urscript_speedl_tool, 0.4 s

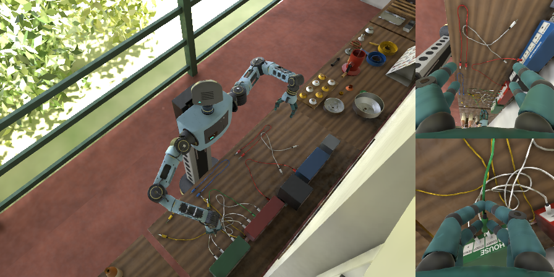R -46 1666 448, -1 100 7, 95 -1 30, 0, tips 19 -4 131, 19 6 132, -19 11 131, -19 -10 130. L 406 1457 1098, -15 96 -22, 83 0 -56, 88, tips 19 52 131, 19 -52 131, -19 -52 131, -19 52 131. Base. Camera 2594, -4 85 53, 100 5 0

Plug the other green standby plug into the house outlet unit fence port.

speedl(in_tool([-0.120, -0.195, 0.085, 0.04, -0.01, -0.84]), a=5) # right
rq_move(255) # right
set_thumb([0.000, 0.000, 0.000]) # right
set_index([0.000, 0.000, 0.000]) # right
set_middle([0.000, 0.000, 0.000]) # right
set_ring([0.000, 0.000, 0.000]) # right
speedl(in_tool([-0.001, 0.000, 0.000, 0.00, 0.00, 0.00]), a=5) # left
rq_move(54) # left
set_thumb([0.000, 0.000, 0.000]) # left
set_index([0.000, 0.000, 0.000]) # left
set_middle([0.000, 0.000, 0.000]) # left
set_ring([0.000, 0.000, 0.000]) # left
set_base([0.000, 0.000, 0.000])
